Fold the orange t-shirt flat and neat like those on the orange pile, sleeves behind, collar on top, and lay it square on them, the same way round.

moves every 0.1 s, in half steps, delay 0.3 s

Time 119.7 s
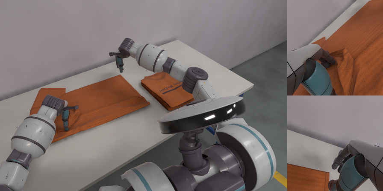C542 R469728579500600500471500596032t521532653i530584655m506584655e575684494 L401746470500600499529499404112t521508653i530375654m506376654e392703332

Lt500486502i500510502m500505500
Lt500479503i500514503m500507501
L500504500i500512502m500507501
Lt500492501i500506501
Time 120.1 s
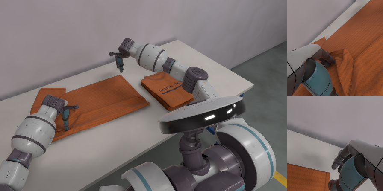C542 R469728579500600500471500596032t521532653i530584655m506584655e575684494 L401746471500600499529499404115t521509653i530373654m506374654e392703333

Lt500501500i500501500m500501500
Lt500506499i500498499
Lt500507499i500497499m500499500
Lt500507499i500497499m500498500
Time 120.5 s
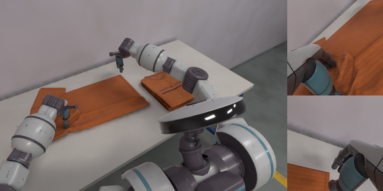C542 R469728579500600500471500596032t521532653i530584655m506584655e575684494 L401746471500600499529499404088t521491656i530385656m506381655e392703333

Lt500505499
Lt500504499
Li500499500
Li500498500
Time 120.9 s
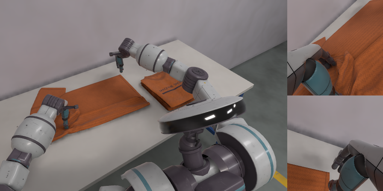C542 R469728579500600500471500596032t521532653i530584655m506584655e575684494 L401746471500600499529499404097t521498655i530382655m506380655e392703333

Lt501502500
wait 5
L500504500502500501500
hold
L501504498502500501500
L501504498
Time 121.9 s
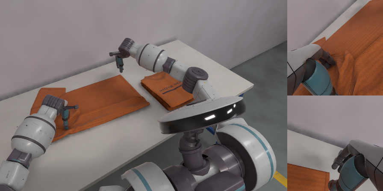C542 R469728579500600500471500596032t521532653i530584655m506584655e575684494 L401746471500600499529499404103t521503654i530380655m506379655e392703333

L504504493
L504504487
L505504485
R500500500 L503504484
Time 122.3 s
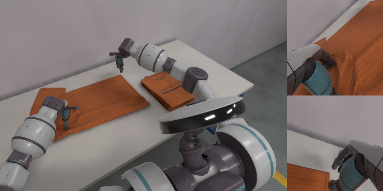C542 R469728579500600500471500596032t521532653i530584655m506584655e575684494 L401746470499600501529501404103t521503654i530380655m506379655e392703332

L505504485
L506504483
L506504483
L504504482
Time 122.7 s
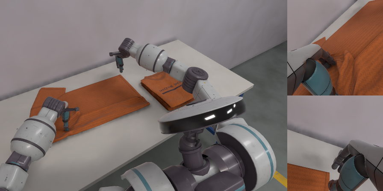C542 R469728579500600500471500596032t521532653i530584655m506584655e575684494 L402746468499600501529501404103t521502654i530379655m506379655e392703329

L503504484
L503504484
L505504485
L505504485
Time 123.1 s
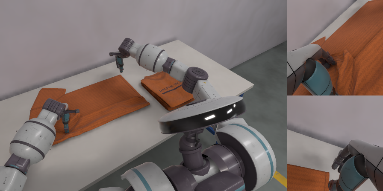C542 R469728579500600500471500596032t521532653i530584655m506584655e575684494 L403746465499600501529501404103t521502654i530379655m506378655e391702326

L505504485
L504504482
L504504482
L504504487
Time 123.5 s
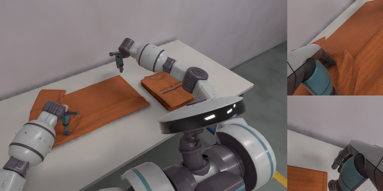C542 R469728579500600500471500596032t521532653i530584655m506584655e575684494 L404746462499600501529501404103t522502654i530379655m506378655e391702323

L504504493
hold
hold
L499492497
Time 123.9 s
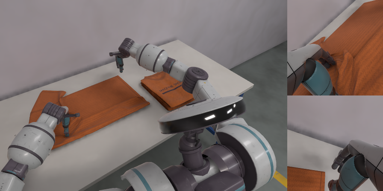C542 R469728579500600500471500596032t521532653i530584655m506584655e575684494 L405746458499600501529501404103t522502654i530379655m506378655e391701320

L499480497
L500470500
L500470500t500499500i500501500
L499476502500498500500t500494500i500504500m500502499
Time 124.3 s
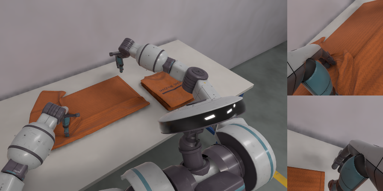C542 R469728580500600500471500596032t521532653i530584655m506584655e575684494 L405745458499600500529501404103t522502654i530379655m506378655e391701320

L496482505500494500500t500502499i500499499m500501499
L494484508500492500500t500501499i500501499m500503500
L493484510500490500500t500499500i500502500
L492484512500490500500t500487501i500509501m500505500
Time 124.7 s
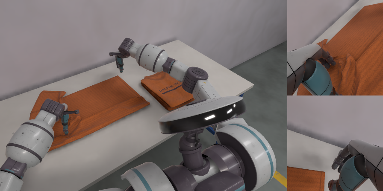C542 R469728579500600500471500596032t521532653i530584655m506584655e575684494 L405740458499600501530501404101t522501654i530381655m506379655e391700320

L489484514500490500500t500498500i500503500m500503500
L484484519500488500500t500498500i500504500m500505500
L482482523500486500500t500500499m500502500
L481482526500486500500t500489500i500507500m500505500
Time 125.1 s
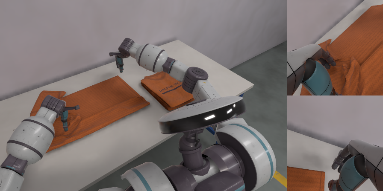C542 R469728579500600500471500596032t521532653i530584655m506584655e575684494 L403737460500600501536501407090t522495654i530386655m506383654e391699323

L477484529500486500500t500500499i500502500m500502500e500494536
L475486532500486500500t500499500i500504500m500505500e501494538
L473486538500486500500t500499500i500504500m500505500e502498541
L469486541500486500500t500496500m500505500e504500546
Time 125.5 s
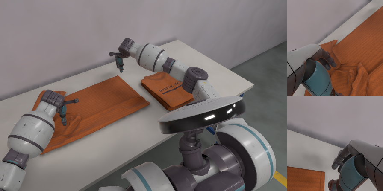C542 R469728579500600500471500596032t521532653i530584655m506584655e575684494 L399733465500600501545501411081t522491654i530391655m506388654e391700329

L465488545499486502500i500504500m500505500e505500549
L460488550499484502500t500496500i500504500m500505500e507498554
L459492551500484500500t500496500i500504500m500505500e509498560
L458492555500484500500t500496500i500504500m500505500e510498561
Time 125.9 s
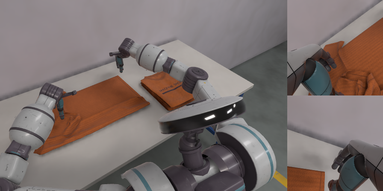C542 R469728579500600500471500596032t521532653i530584655m506584655e575684494 L394731472501600500553500415076t522490653i530394655m506393654e391699337

L456494559501486503500t500496500i500505500m500505500e512498562
L454498562501486503500t500496500i500505500m500505500e515496565
L451498563501486503500t500496500i500505500m500505500
L451498563502486501500t500496500i500505500m500505500
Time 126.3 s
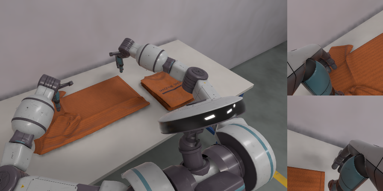C542 R469728579500600500471500596032t521532653i530584655m506584655e575684494 L385728484501600500563499422066t522485653i530399655m506399654e393698349

L451498563502486501500t500496500i500505500m500505500
L452500561501488503500t500496500i500505500m500505500
L453502560501488503500t500496500i500505500m500505500
L456502559501490503500t500496500i500504500m500504500e528482567
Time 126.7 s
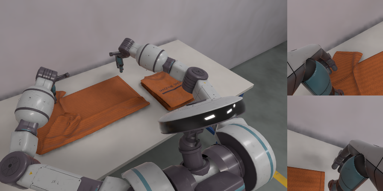C542 R469728579500600500471500596032t521532653i530584655m506584655e575684494 L375728496501600500570499429055t522481653i530405655m506405654e397698363

L458502555501490503500t500496500i500505500m500505500e529480563
L462504550501492503500t500496500i500504500e530482561
L468504542501492503500t500495500
L481502526t500495500
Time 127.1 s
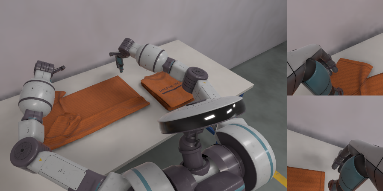C542 R469728580500600500471500596032t521532653i530584655m506584655e575684494 L365728509501600499576499435045t522476653i530411655m506411654e402695378

L491500509t500498500i500502500m500501500
Lt500492498i500506498m500504499
Lt500499500i500501500m499500500
L502500501i500498500
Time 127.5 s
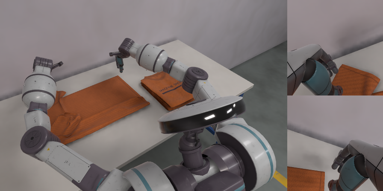C542 R469728580500600500471500596032t521532653i530584655m506584655e575684494 L360729516501600499579499438036t522471653i530415655m506414654e408692389

R506502501 L505500504 B501500501
R513500500 L511500505 B503501502
R523500498500502500500e526496506 L518500504500502500500 B505501504
R529500496e531494509 L524502505 B507502505
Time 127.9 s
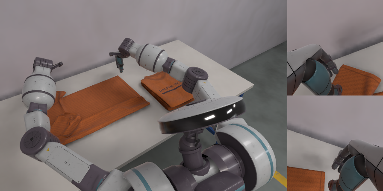C542 R469728579500600500471500596032t521532653i530584655m506584655e575684494 L360729516500600500579500438034t522469653i530416654m505415654e408692389

R536502495498504499500 L530502506500502500500 B509502507
R545502495 L538500508500504500500 B511503509
R552502495500504500500 L541500507 B513503510
R557500493500504500500 L545500509501504498500 B514503511
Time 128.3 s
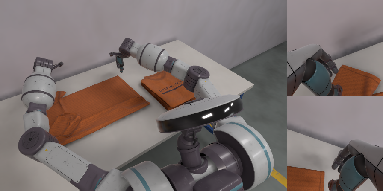C542 R470728579500600500471500596032t521532653i530584655m506584655e577684496 L360729516500600500579500438035t522470653i530415654m505414654e406693389

R562500494498504499500 L551502511501506498500 B515503511
R565500494498504499500e565498505 L555502511498506499500 B515503512
R566498492498506499500 L556502510498506499500 B516504513
R567498491500506500500 L556498510e502500501 B516504513
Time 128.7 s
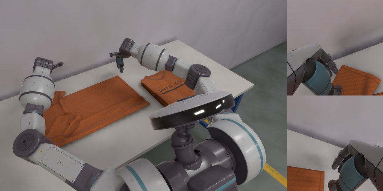C542 R470728579500600500471500596032t521532653i530584655m506584655e580685502 L360728516500600501579500438035t522470653i530415654m505414654e401694387

R568500490498506499500 L554498510500504500500e501500503 B516504513
R567502493498504499500 L554500511500506500500e501500503 B516504513
R564500494498504499500 L556500512 B516504513
R558500493498504499500 L549500511498504499500 B515503511
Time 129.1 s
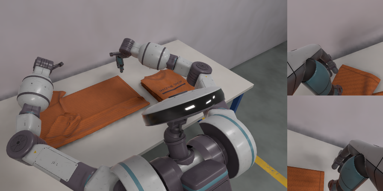C542 R470728579500600501471499596032t521532653i530584655m506584655e584685509 L360729516500600500579500438035t522470653i530415654m505414654e395696386

R555500491498504499500 L546502510498504499500 B513503510
R551500494500504500500 L542500508498504499500 B512503509
R544500495500504500500 L536498506501504498500 B511503509
R534498496 L528498504501504498500 B509502507
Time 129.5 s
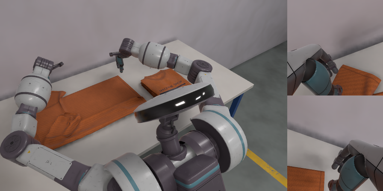C542 R470728579500600500471500596032t521532653i530584655m506584655e585686514 L360729516500600500579500438035t522470653i530415654m505414654e389696386

R527500496498502499500e525496498 L519502503 B507501506
R518500498e517490499 L515500503 B504501503
R513500499e510494499 L511498502 B502501502
hold
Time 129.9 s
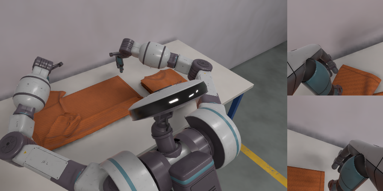C542 R469728579500600500471500596032t521532653i530584655m506584655e587687518 L360729515500600500579500438035t522470653i530415654m505414654e385697386

hold
hold
hold
hold
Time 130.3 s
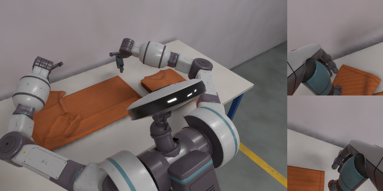C542 R470728579500600500471500596032t521532653i530584655m506584655e587686519 L360728515500600500579500438035t522470653i530415654m505414654e384698386

hold
R497502498500498500500 L496502507500496500500
R491506496500496500500t500499500 L492504516500490500500
R487510494500492500500 L490508522500486500500
R487510494500492500500 L489510524500484500500
R487512494500492500500 L486514524499482502500
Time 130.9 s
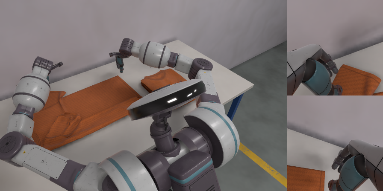C542 R469728579500600500470500595032t521532653i530584655m506584655e587686519 L360729516500600500579500439035t522470653i530415654m505414654e384698386

R486514493500490500500i500501500m500501500 L488514525500480500500
R487518494500490500500 L487518523502478501500
R489520495499490502500 L488520521501478503500
R489524495501490503500 L489524519499478502500
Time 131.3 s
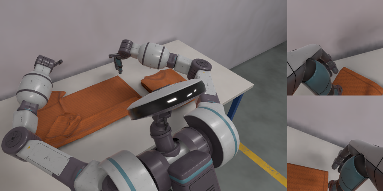C542 R467730577501600500465500594033t521531653i530584655m506584655e586687519 L357731520501600500586499448035t522470653i530415654m505414654e388697393

R491526496502488501500 L492524516499478502500
R495526497500488500500 L494526513499478502500
R495526497500490500500 L495528511499480502500
R497526498500492500500 L497526508502480501500
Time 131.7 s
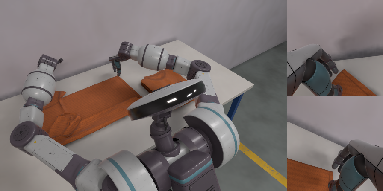C542 R464735576500600500458500591034t521531653i530585655m506585655e585689518 L355735525501600500593499462035t522470653i530415654m505414654e393697401

R497526498500492500500t500499500e506506499 L497526505502482501500
R498522499499492502500e506502499 L499524502499484502500e512500515
R500518500499494502500 L499520502499488502500
R502512501500496500500 L500510500
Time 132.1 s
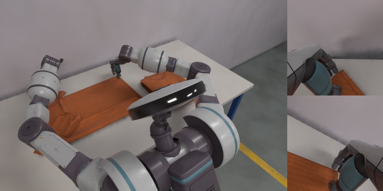C542 R463740575501600500452500588034t521531653i530585655m506585655e586692518 L353740527501600500597499477035t522470653i530415654m505414654e397699407

L502504501500498500500
L500500500
R500500500
hold
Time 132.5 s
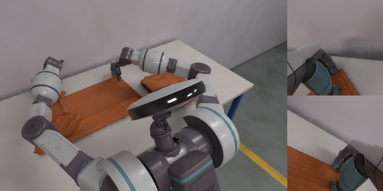C542 R463744575500600500448500585034t521531653i530585655m506585655e586693518 L353744527500600500599500485035t522470653i530415654m505414654e399699409

R500504500 L500504500
R500506500 L500506500
R500508500 L500508500
R500506500 L500508500
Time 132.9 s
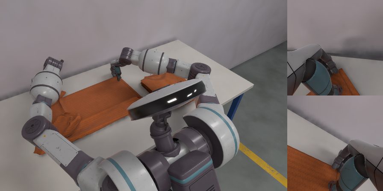C542 R463744575500600500448500585034t521531653i530585655m506585655e587693518 L353744527500600500599500485035t522470653i530415654m505414654e399699409

R500506500 L500508500
R498508499m500501500 L500506500
Rt501499500i500501500 L500508500
R500508500 L500508500
